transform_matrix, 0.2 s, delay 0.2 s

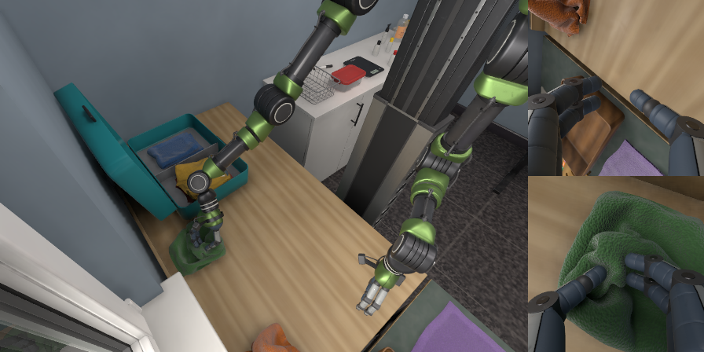R 687 -143 40, 48 18 -86, 43 -90 5, 19, tips 0 -19 144, 12 18 146, -12 18 146. L 420 326 126, 58 13 -80, -75 -30 -59, 30, tips 0 24 145, 12 -23 147, -12 -23 146. Base. Camera 802 310 942, -41 -49 -77, -79 61 3
right matrix: 0.763 0.429 0.483 0.687 0.391 -0.902 0.184 -0.143 0.514 0.048 -0.856 0.040; gripper: 0.019; thumb: 0.000 -0.019 0.144; index: 0.012 0.018 0.146; middle: -0.012 0.018 0.146
left matrix: 0.320 -0.748 0.582 0.420 -0.944 -0.301 0.133 0.326 0.076 -0.592 -0.802 0.126; gripper: 0.030; thumb: 0.000 0.024 0.145; index: 0.012 -0.023 0.147; middle: -0.012 -0.023 0.146
base: 0.000 0.000 0.000

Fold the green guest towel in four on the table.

right matrix: 0.763 0.429 0.483 0.687 0.391 -0.902 0.184 -0.143 0.514 0.048 -0.856 0.039; gripper: 0.036; thumb: 0.000 -0.028 0.146; index: 0.012 0.023 0.147; middle: -0.012 0.027 0.147
left matrix: 0.320 -0.748 0.582 0.420 -0.944 -0.300 0.133 0.327 0.075 -0.592 -0.802 0.126; thumb: 0.000 0.024 0.146
